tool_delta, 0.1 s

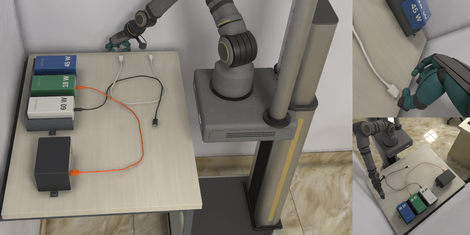R -167 1230 1611, 0 96 29, -100 0 -2, 18, tips 14 18 90, 14 61 92, 5 36 62. Base. Camera 1281, 3 70 71, 100 -5 0

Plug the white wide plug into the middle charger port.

R501498532497500492501t500499500i501500500m500500500 B500500500
